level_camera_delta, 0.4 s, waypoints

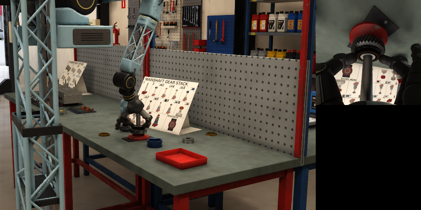R -97 477 2135, 21 88 43, -90 0 43, 51, tips 0 -39 162, 30 107 170, 0 35 164, -30 107 170. Camera 544, 0 17 99, 100 -1 0

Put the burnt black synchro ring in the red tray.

R500498500500500500485t500507498i500492505m500490497r500492505
